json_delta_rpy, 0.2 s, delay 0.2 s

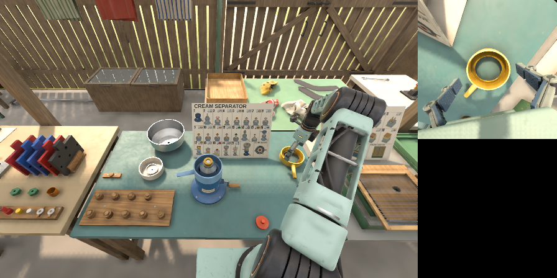R 578 -317 51, -1 0 -100, 67 -74 -1, 138. Base. Camera 0 135 766, 69 0 -73, 0 -100 0

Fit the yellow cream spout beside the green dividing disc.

{"arm": {"position": {"x": 0.1, "y": -0.6, "z": 0.5}}}
